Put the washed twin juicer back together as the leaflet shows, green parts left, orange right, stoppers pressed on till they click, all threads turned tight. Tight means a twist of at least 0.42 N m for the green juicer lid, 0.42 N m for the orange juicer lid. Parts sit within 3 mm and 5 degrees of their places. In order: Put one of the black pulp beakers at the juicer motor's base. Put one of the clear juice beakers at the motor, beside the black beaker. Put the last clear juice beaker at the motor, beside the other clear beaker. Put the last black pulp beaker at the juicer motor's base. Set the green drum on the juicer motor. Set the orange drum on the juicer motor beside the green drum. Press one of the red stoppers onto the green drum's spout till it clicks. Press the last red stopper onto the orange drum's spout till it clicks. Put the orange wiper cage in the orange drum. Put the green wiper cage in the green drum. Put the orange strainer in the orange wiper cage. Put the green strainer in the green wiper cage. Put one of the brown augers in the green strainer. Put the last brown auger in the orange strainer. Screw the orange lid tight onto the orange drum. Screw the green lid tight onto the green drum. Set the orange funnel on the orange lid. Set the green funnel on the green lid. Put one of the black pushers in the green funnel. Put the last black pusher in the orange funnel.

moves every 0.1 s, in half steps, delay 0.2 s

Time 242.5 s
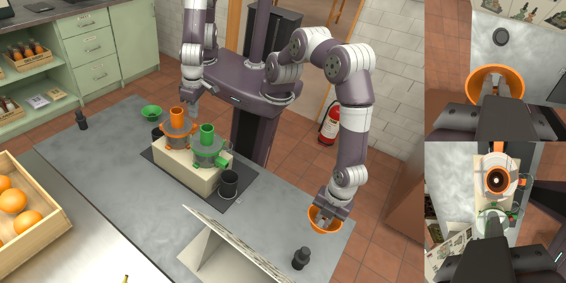C543 R487649444501600499540500592000e493540488 L593684359501600500422501563015e583570395

R428500583501486501500 L412436529
R428500586501486501500e478484539 L403448536e468474520
R431502588500486503500 L402456543500500503500
R435508590500486503500 L402458552
R437516591501486501500 L404460559
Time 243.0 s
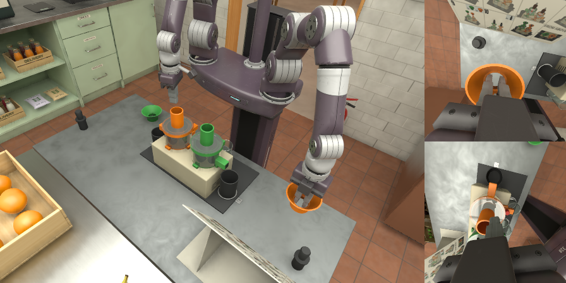C543 R468650465502600499527500596000e486537500 L571666365501600500422500563015e570553405

R441530589501488501500 L407462561
R446542586503488503500 L408466563
R452554586503488503500 L410466567
R456560582501488501500 L411468568
R459566579501490501500 L413468572
